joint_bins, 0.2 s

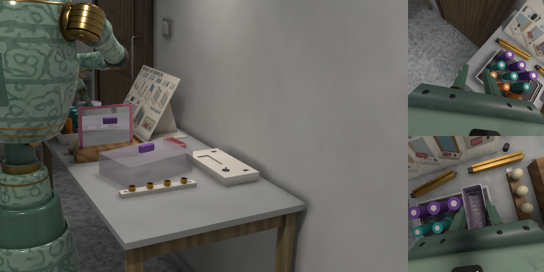R joints 69 -3 -93 76 87 -126 -9, 464 7 153, 32 -36 -88, -72 -69 2, 41. L joints 97 59 -123 106 51 -38 -106, 544 293 203, 60 -17 -78, -25 -97 1, 34. Torso joints 383. Base. Camera -1317 -1070 634, 91 29 -28, 31 -95 3

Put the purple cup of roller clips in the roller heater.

115 124 122 109 99 155 106 87 128 128 128 128 128 128 128 78 128 128 128 128
